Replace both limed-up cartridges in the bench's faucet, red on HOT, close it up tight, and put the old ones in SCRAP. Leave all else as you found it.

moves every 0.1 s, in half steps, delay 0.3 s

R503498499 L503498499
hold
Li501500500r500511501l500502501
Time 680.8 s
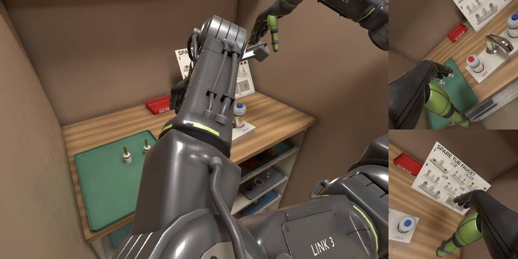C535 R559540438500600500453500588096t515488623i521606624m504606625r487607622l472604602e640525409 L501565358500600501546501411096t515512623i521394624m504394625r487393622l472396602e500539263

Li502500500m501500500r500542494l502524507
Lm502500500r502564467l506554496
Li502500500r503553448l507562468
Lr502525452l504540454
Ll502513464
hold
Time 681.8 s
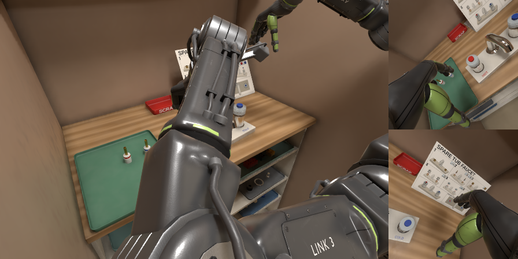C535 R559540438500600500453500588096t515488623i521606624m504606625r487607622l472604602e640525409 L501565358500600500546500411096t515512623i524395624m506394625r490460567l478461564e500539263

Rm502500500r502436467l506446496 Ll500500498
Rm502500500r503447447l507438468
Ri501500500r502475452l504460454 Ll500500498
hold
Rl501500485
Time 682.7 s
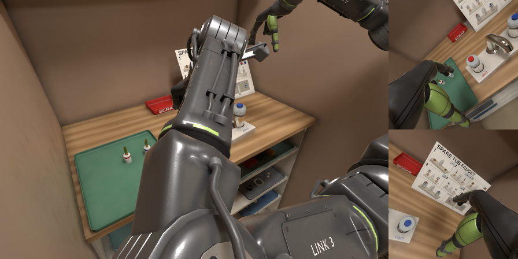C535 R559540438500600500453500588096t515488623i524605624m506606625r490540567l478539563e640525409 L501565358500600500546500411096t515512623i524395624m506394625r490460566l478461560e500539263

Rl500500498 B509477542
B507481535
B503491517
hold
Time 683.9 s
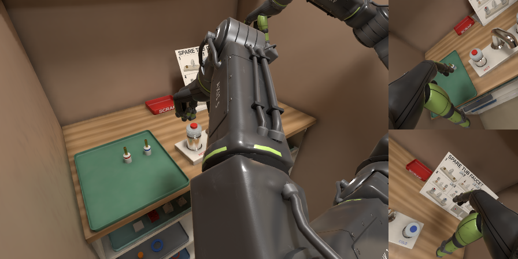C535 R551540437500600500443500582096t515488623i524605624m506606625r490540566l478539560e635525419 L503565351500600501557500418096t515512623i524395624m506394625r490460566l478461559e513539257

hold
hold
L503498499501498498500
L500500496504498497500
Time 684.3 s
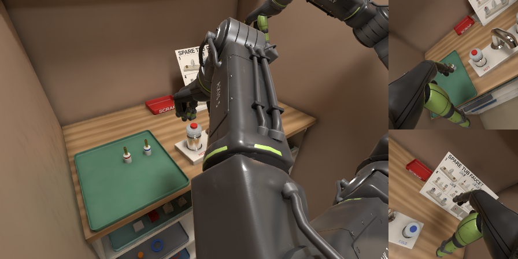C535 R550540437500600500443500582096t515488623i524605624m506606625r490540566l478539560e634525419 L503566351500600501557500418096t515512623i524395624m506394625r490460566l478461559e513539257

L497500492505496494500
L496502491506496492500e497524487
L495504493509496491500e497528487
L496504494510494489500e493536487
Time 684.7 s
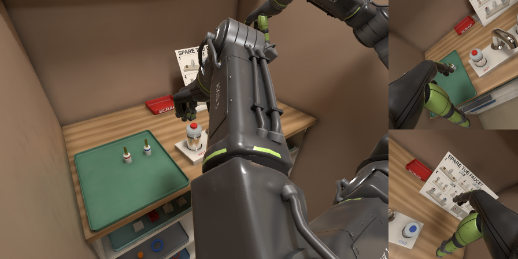C535 R551540438500600500443500582096t515488623i524605624m506606625r490540566l478539560e635525419 L503566351501600502558501418096t515512623i524395624m506394625r490460566l478461559e513540256

L498506495512494486500e489544490
L501510498513496484500e488550492
L504512502513496484500e486554497
L505512507514498482500e484556505
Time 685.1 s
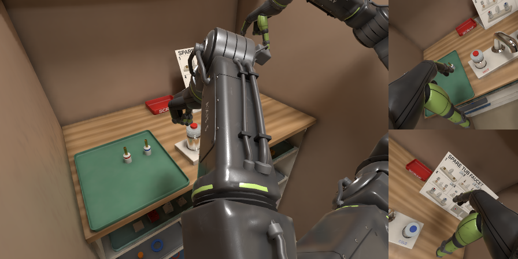C535 R550540437500600500443500582096t515488623i524605624m506606625r490540566l478539560e635525419 L501567349508599508561502421096t515512623i524395624m506394625r490460566l478461559e512547254

L511512514514502480500e480560512
L518512522513504480500e478558520
L525508531513506480500e475556532
Re498500499 L532506539512510481500e472554542
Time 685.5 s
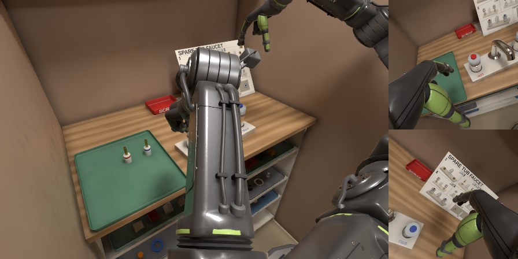C535 R550540437500600500443500582096t515488623i524605624m506606625r490540566l478539560e635525419 L502570350521596519563502423096t515512623i524395624m506394625r490460566l478461559e509559253

L540502545511512483500e471550553
L550496552508516484500e469540565
L559494555507520486500e473526571
L568486557505522489500e473518579
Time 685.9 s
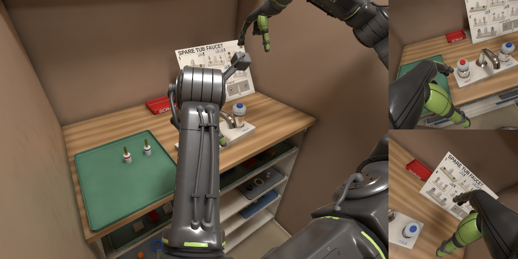C535 R550540437500600500443500582096t515488623i524605624m506606625r490540566l478539560e635525419 L507572356537589527560499420096t515512623i524395624m506394625r490460566l478461559e504571260

L574482558501520489500e475506588
L579478556496516491500e479492595
L585476554492512494500e484482602
L589476550488510496500e491470605
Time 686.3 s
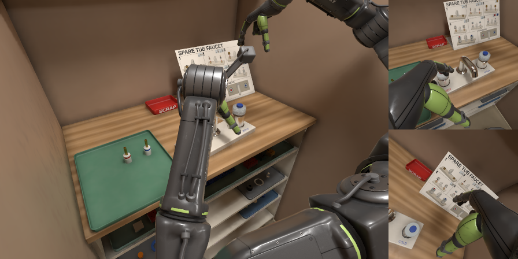C535 R550540438500600500443500582096t515488623i524605624m506606625r490540566l478539560e635525419 L520571369550583525547498412096t515512623i524395624m506394625r490460566l478461559e497578276

L592476545487510503500e497454602
L591476537487508509500e509440597
L589480532486504515500e517428590
L586486526486500520500e526426585
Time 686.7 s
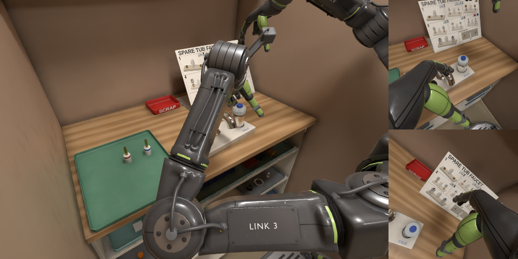C535 R550540438500600500443500582096t515488623i524605624m506606625r490540566l478539560e635525419 L538567381557581514537490408096t515512623i524395624m506394625r490460566l478461559e493574299

L579488520489498521500e533424573
L571492514490496524500e539420560
L562494511491494527500e543420551
L554498509494492529500e549424545
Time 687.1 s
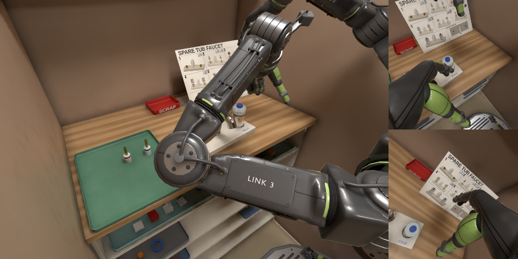C535 R551540438500600500443500582096t515488623i524605624m506606625r490540566l478539560e635525419 L557563388549587503535483408096t515512623i524395624m506394625r490460566l478461559e497559319

L546500508497490528500e549432536
L538500504498490526500e551434528
L530500502499490524500e548442520
L523500503502490523500e545450516
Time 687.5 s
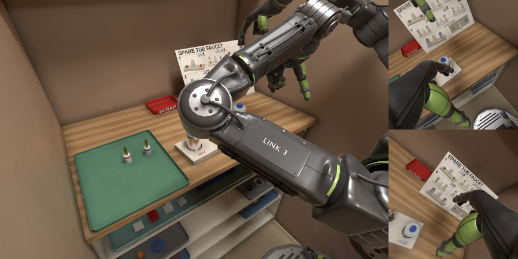C535 R551540438500600500443500582096t515488623i524605624m506606625r490540566l478539560e635525419 L570563391531595498543484411096t515512623i524395624m506394625r490460566l478461559e507542331

L519500503503490521500e541458512
L513500502503492517500e536466509
L509500500502494514500e529474506
L507498499502494510500e521482504
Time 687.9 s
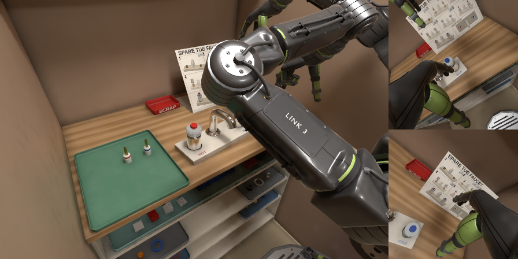C535 R551540438500600500443500582096t515488623i524605624m506606625r490540566l478539560e635525419 L576563392512599498552492415096t515512623i524395624m506394625r490460566l478461559e517528336

hold
L503498499501500503500
hold
L501498498500500500500
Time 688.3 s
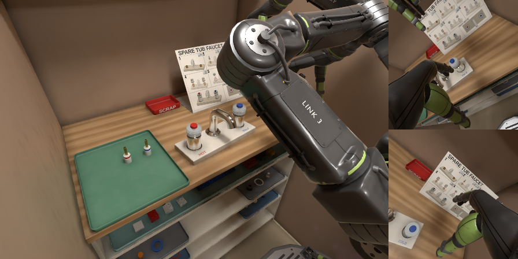C535 R551540438500600500443500582096t515488623i524605624m506606625r490540566l478539560e635525419 L578563393501600500557499418096t515512623i524395624m506394625r490460566l478461559e524522338

hold
hold
hold
hold
L504496497
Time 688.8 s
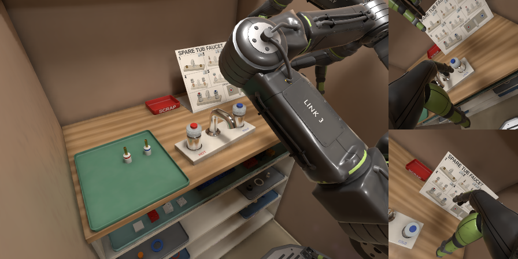C535 R551540438500600500443500582096t515488623i524605624m506606625r490540566l478539560e635525419 L578563393500600500557500418096t515512623i524395624m506394625r490460566l478461559e524522338

hold
L502498496
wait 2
B500502501
B500509504
B501521510
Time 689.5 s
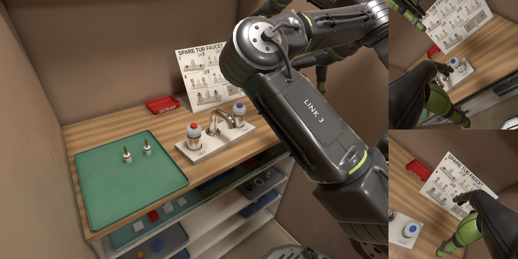C535 R551540438500600500443500582096t515488623i524605624m506606625r490540566l478539560e635525419 L578563392500600500557500418096t515512623i524395624m506394625r490460566l478461559e524522338

B501535517
B501546522
B500553526
B500556527
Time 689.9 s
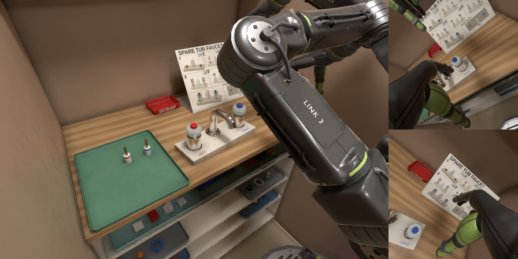C535 R547540435499600500442500581096t515488623i524605624m506606625r490540566l478539560e629525416 L575563390499600500558500419096t515512623i524395624m506394625r490460566l478461559e520522334

B501556527
B501552525
B500545522
B500535517
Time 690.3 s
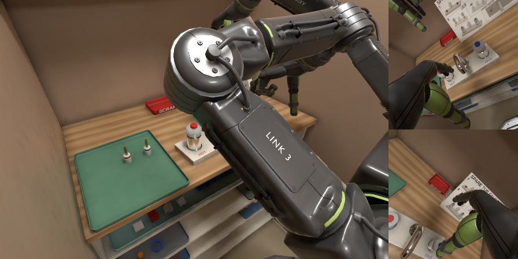C535 R518540415501600500436500577096t515488623i524605624m506606625r490540566l478539560e604525404 L549563372501600500564500424096t515512623i524395624m506394625r490460566l478461559e501522313

B501522511
B501509505
hold
hold
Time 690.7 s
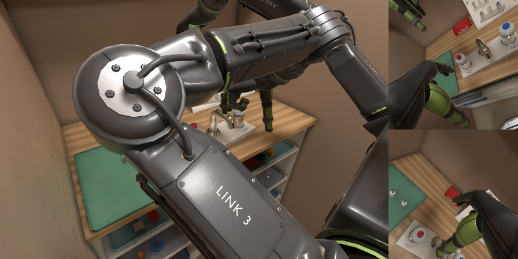C535 R495540396501600500431500572096t515488623i524605624m506606625r490540566l478539560e582525391 L529563356501600500569500428096t515512623i524395624m506394625r490460566l478461559e486522294

hold
hold
hold
hold
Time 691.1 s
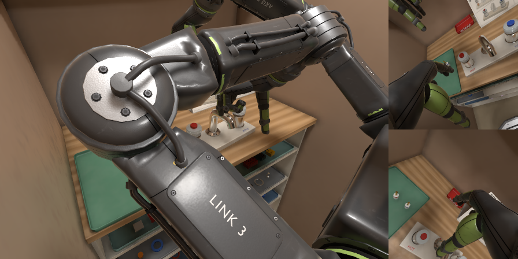C535 R494540396500600500430500572096t515488623i524605624m506606625r490540566l478539560e580525390 L528563355500600500570500429096t515512623i524395624m506394625r490460566l478461559e484522292

hold
hold
R503498499
R498500495497500501500
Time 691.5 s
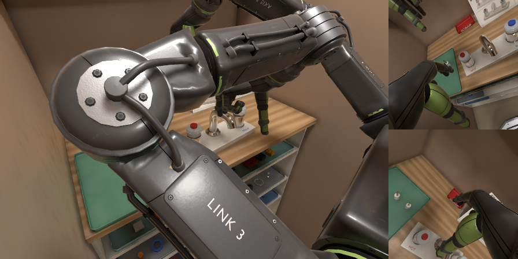C535 R493540394500600500430500571096t515488623i524605624m506606625r490540566l478539560e579525389 L527563354500600500570500429096t515512623i524395624m506394625r490460566l478461559e484522292

R494502490493500505500
R489506486487502509500
R485508481481502511500e500504504
R480510474475504514500e503502504
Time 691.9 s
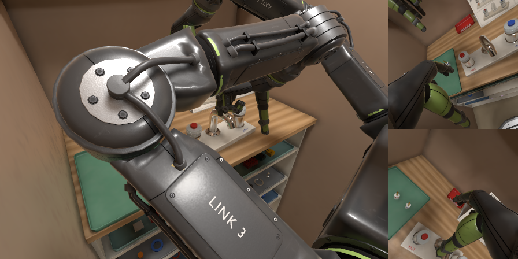C535 R493540394500600499430500572096t515488623i524605624m506606625r490540566l478539560e579525389 L528563354500600500570500429096t515512623i524395624m506394625r490460566l478461559e484522292

R476508468469506516500e501508507
R473508461461506518500e499512511
R470506458453508521500e503514513
R469502455447512520500e503516513
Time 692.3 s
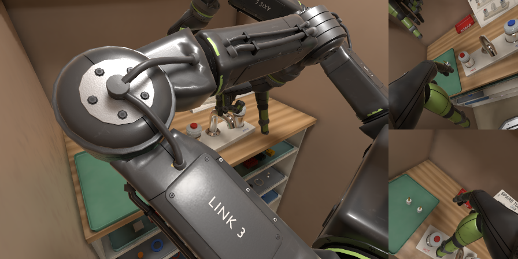C535 R489542390492599485431505573096t515488623i524605624m506606625r490540566l478539560e579526391 L528563354500600500570500429096t515512623i524395624m506394625r490460566l478461559e484522292

R468496452438516520500e502516514
R468488452432518519500e503518517
R469480455424522517500e503522517
R469470460416526515500e504524518
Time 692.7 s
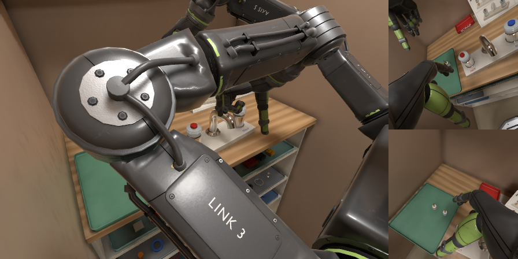C535 R482543379476586454434521573096t515488623i524605624m506606625r490540566l478539560e580529393 L528563354500600500570500429096t515512623i524395624m506394625r490460566l478461559e484522292

R470460471407528511500e504524518
R471452483400530507500e506524519
R472448502393532504500e505528521
R474448520386532498500e508530520
